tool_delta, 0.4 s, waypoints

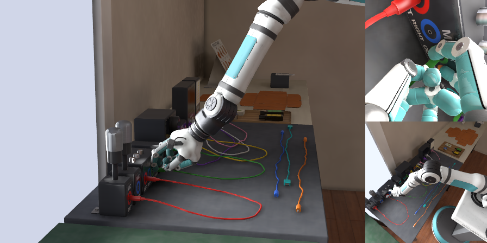R -58 481 1544, -63 75 20, 4 -22 97, 27, tips 0 14 123, 21 -10 142, 16 27 145, 16 -11 102, 22 8 79. Base. Camera 519, 0 21 98, 100 0 0

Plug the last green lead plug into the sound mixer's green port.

R502501498502501499512t500513477i521493506m503501501r497494492l498499514 B500500500
